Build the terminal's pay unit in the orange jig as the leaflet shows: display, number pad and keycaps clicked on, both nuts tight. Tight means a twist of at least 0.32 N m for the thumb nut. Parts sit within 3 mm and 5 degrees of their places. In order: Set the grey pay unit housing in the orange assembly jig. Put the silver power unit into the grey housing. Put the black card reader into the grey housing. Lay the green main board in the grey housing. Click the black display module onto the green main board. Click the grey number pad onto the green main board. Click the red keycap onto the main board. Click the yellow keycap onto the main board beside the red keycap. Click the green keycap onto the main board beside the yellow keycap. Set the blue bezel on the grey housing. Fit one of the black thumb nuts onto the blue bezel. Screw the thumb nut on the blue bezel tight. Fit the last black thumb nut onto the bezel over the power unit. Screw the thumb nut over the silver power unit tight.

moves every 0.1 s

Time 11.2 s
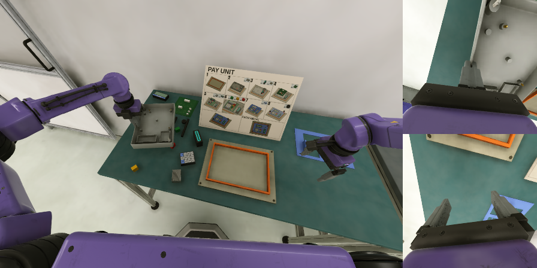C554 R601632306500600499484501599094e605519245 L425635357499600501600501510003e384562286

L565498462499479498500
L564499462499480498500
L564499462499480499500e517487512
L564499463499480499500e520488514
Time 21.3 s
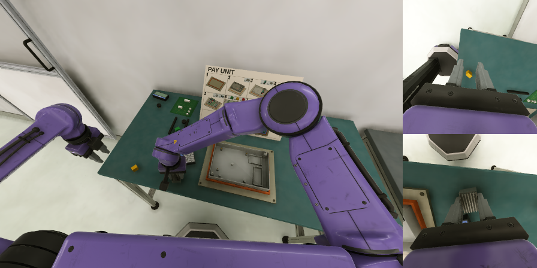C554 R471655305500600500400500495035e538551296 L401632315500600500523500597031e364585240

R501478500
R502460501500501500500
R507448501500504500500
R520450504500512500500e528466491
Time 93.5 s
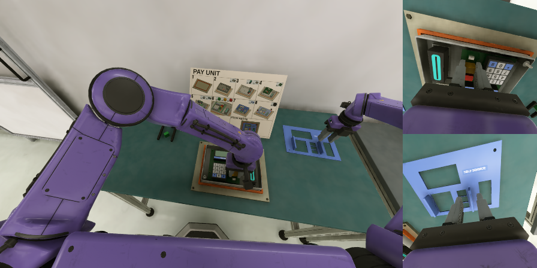C554 R640646345500600500598500480033e613554275 L531649304500600500401500514023e462545298

hold
L500501500500500500510
hold
hold
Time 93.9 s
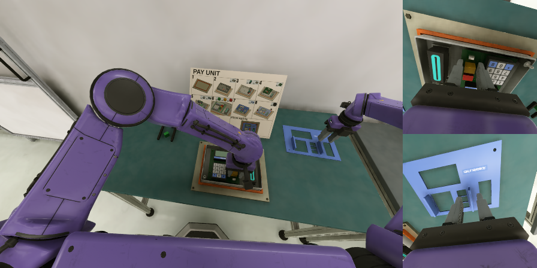C554 R640646345500600500598500480033e613554275 L531649304500600500401500514033e462546298

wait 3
L499489500
L496478502500499500503
L484469511500496500500
L469468521500492500500e465478501
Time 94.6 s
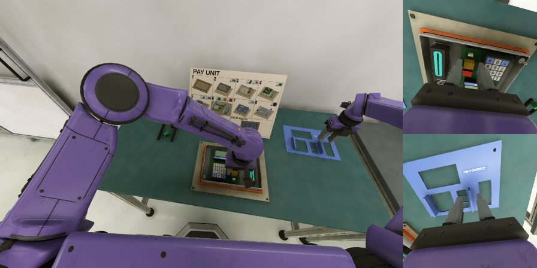C554 R640646345500600500598500480033e612554275 L529644305500600500401500513036e460542297

L454476531500488500500e456482504
L444486538500485500504e451487505
L439495542500483500500e451492504
L437499544499483500500e453496503
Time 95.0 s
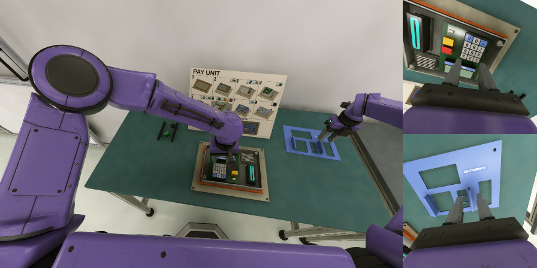C554 R640646345500600500598500480033e613554275 L514638316500600501400501498040e445537298

L437500544499483500500e454498501
L437500544500483501505e456500500
L436500543500483501500
L436500543500483501500
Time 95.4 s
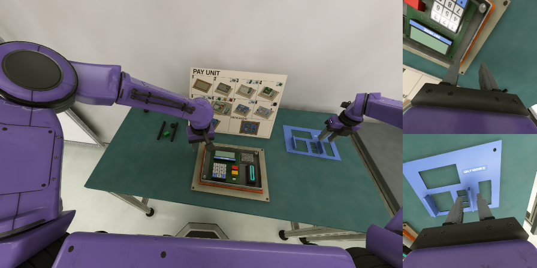C554 R640646345500600500598500480033e613554275 L494638330500600500402500479045e430537299

L436500543500483500500e463505497
L437500544500482500504e465507497
L437500544500482500500e467510498
L437502543500483501503e471512498
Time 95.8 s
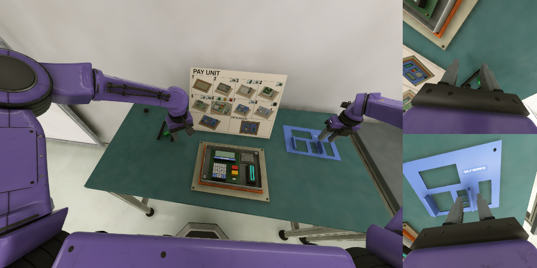C554 R640646345500600500598500480033e613554275 L474638344501600500408501461049e419539298

L439507542500484501500e476515500
L443513538500485501500e482517502
L457520529501488501500e489518505
L473524518
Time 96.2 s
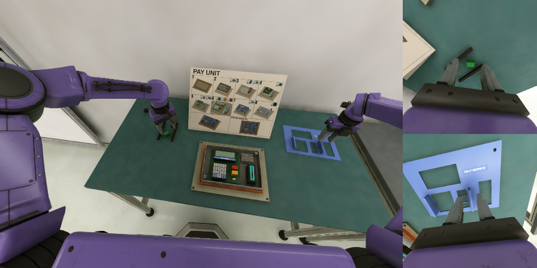C554 R640646345500600500598500480033e613554275 L455641357500600499416500446052e412544298

L488522509
L496516503500499500500
L499508501
hold
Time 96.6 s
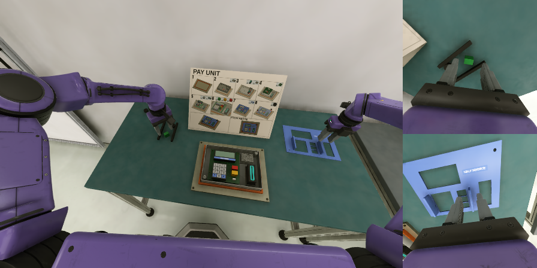C554 R640646345500600500598500480033e613554275 L452647359500600500418500443052e412548300

hold
hold
L502508500501499500491
L503515500501499500486
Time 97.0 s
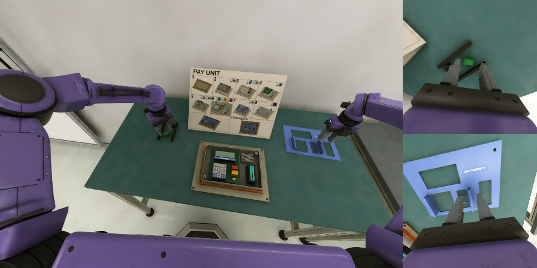C554 R640646345500600500598500480033e613554275 L452649359500600500418500443038e412548300

L503522500
L502522501
L500517500
L500509500
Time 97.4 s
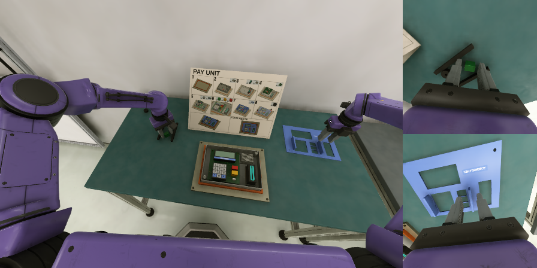C554 R640646345500600500598500480033e613554275 L453655359500600500418500443038e414551302

hold
L500500500500500500462
hold
L500500500
hold
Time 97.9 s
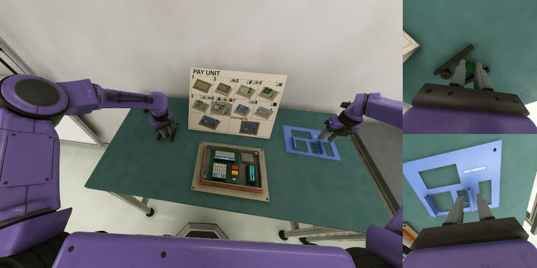C554 R640646345500600500598500480033e613554275 L453655359500600500418500443023e414552302

hold
hold
L500489500
L500476500e495488494
L502458498e493478489
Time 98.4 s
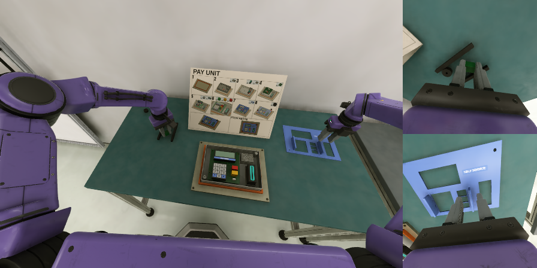C554 R640646345500600500598500480033e613554275 L453651359500600501418500443023e414550301

L506447494500501500500e493473486
L520450484500505501500e498471486
L535462472500510501500
L549478462499514501500
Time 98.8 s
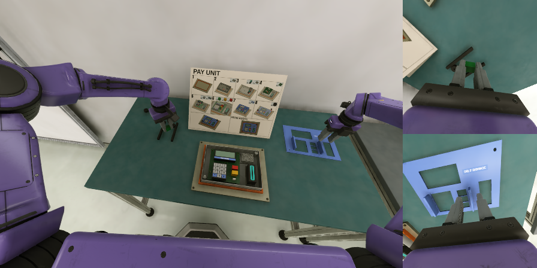C554 R640646346500600500598500480033e613554275 L460637354500600501415500448023e413541297

L556490457499516500500
L559497454499516500500e524487500
L559500453500517500500e526490501
L558500453500517500500
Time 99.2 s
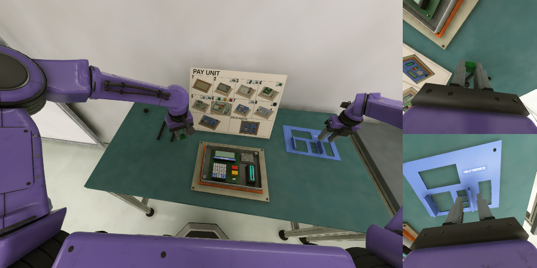C554 R640646345500600500598500480033e612554275 L478635339499600501407500464023e420536297

L559500453500517499500
L559500453499517499500e536494501
L559500453499516499500e538497501
L559500453499516500500e540499501
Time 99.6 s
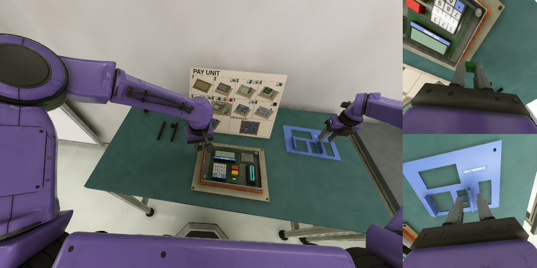C554 R640646345500600500598500480033e612554275 L497635325500600501402500482023e431534297

L559500453500516500500e542500500
L559500453500517500500e544502498
L558501454500517500500e545504496
L557502455500517499500e546507495
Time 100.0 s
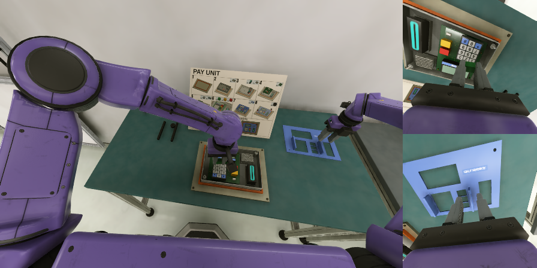C554 R640646345500600500598500480033e613554275 L516635310499600501400499500023e446534296

L554505457500515499500e544509494
L542511466500512499500
L527517477500508499500
L514517489
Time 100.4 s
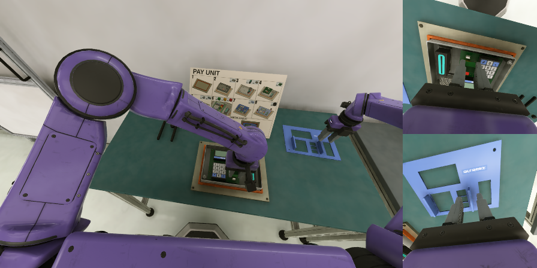C554 R640646346500600500598500480033e612554275 L529639299499600501401499513023e458537295

L505514496
hold
hold
hold
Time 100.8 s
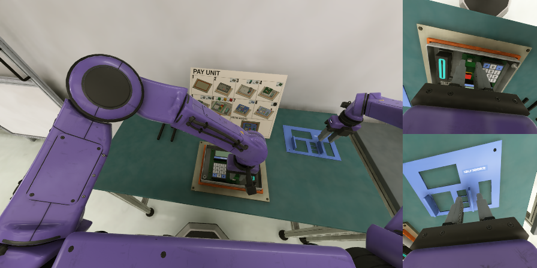C554 R640646345500600500598500480033e613554275 L530642299500600501401500514023e461539295

hold
hold
L500500500
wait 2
L500502499499500500500
L500504499
L499507500
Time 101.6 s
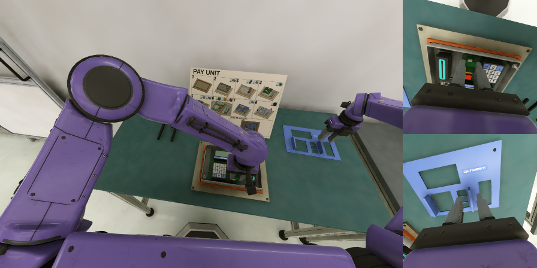C554 R640646345500600500598500480033e613554275 L530642299500600500401500514023e461539295

L499509500
L499511500
L500512500
L500512500
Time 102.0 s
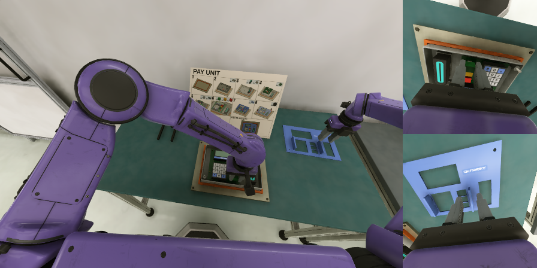C554 R640646345500600500598500480033e613554275 L530645299500600500401500514023e462541296

L500512500
L500512499
L500514499e503510504
Le502510504
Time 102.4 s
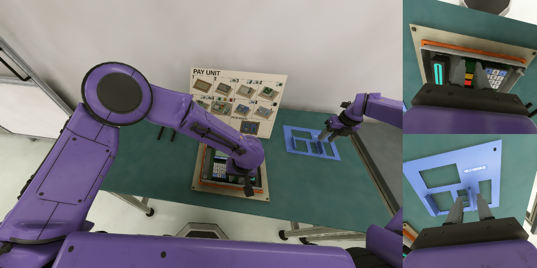C554 R640646346500600500598500480033e613554276 L530648299500600501401500514023e463542296

hold
L500503500
L500498499
L500497499
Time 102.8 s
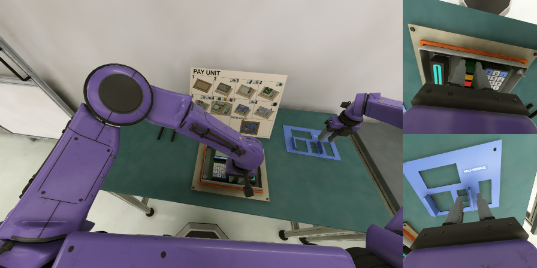C554 R640646346500600500598500480033e613554276 L530648299500600500401500514023e463543297

hold
hold
L500497499
hold
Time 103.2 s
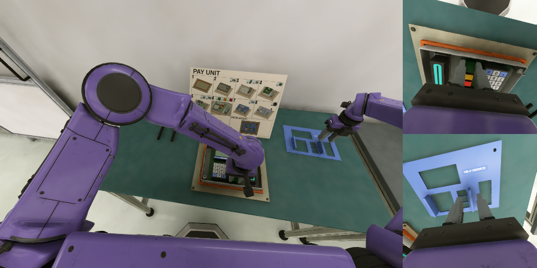C554 R640646345500600500598500480033e613554275 L530648299500600500401500514023e462542296

hold
hold
L500501499
L500502499
hold
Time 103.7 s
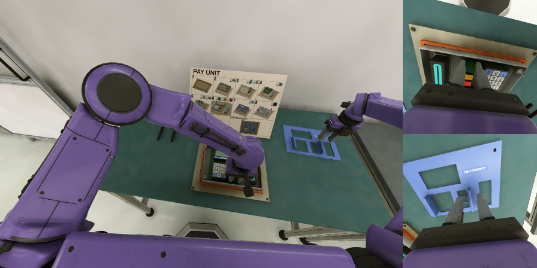C554 R640646345500600500598500480033e613554275 L530648299500600500401500514023e462542296

L500501500499500501510
hold
hold
L500500500500500500500
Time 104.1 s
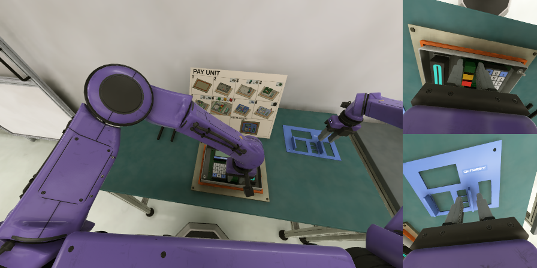C554 R640646346500600500598500480033e612554275 L530648299499600499401499514033e463543296

hold
hold
L499490500
L498478500
L488465503
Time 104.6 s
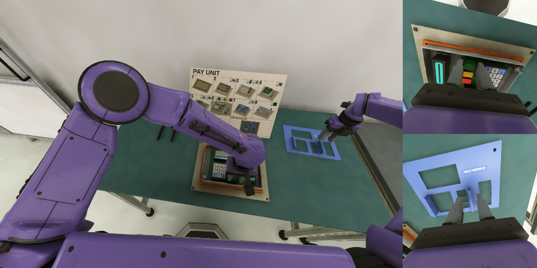C554 R640646345500600500598500480033e612554275 L530644299500600500401500514033e462541296

L474460506e465474498
L455467511e451476501
L441480515e443481503
L432491517e439486502
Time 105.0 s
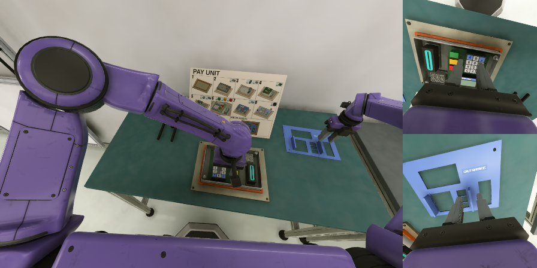C554 R640646346500600500598500480033e612554275 L516635302500600500401500514033e449534296

L429496518e437490499
L428498517e436493495
L427499517e435496491
L427499517e435499488
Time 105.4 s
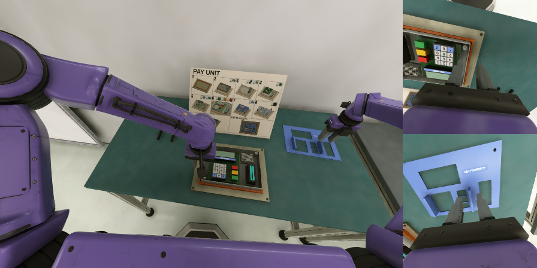C554 R640646345500600500598500480033e612554275 L493634308500600500401500514033e428531295

L427499517e435502484
L427499517e437505481
L427499517e437508476
L427499517e439511473
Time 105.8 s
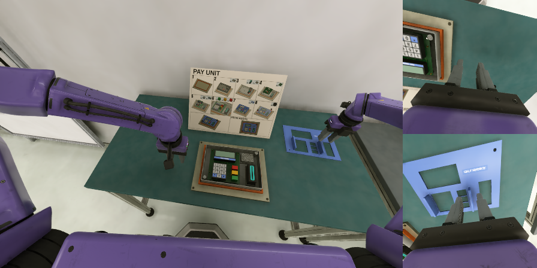C554 R640646345500600500598500480033e613554275 L471633314500600500401500514033e408532289

L427499517e441514469
L427499518e445517467
L427499518e449519465
L427499518e452522463
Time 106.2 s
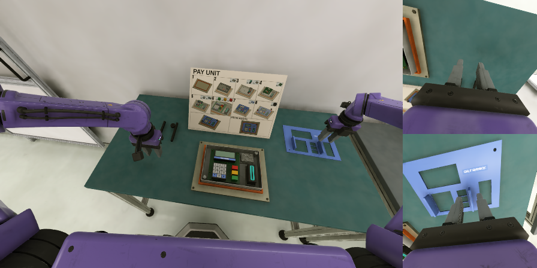C554 R640646345500600500598500480033e613554275 L448633320500600500401500514033e389537278

L427499517
L428500517
L431500516
L442500513e476523474
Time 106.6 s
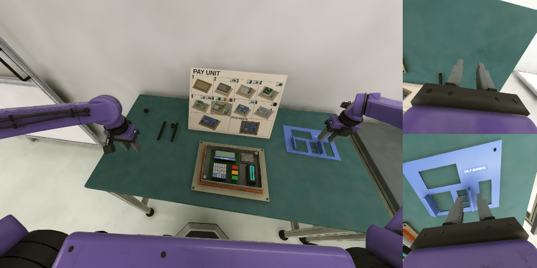C554 R640646345500600500598500480033e613554275 L426632325501600500401501514033e376545267

L456500510
L473500506
L486501503
L494500501
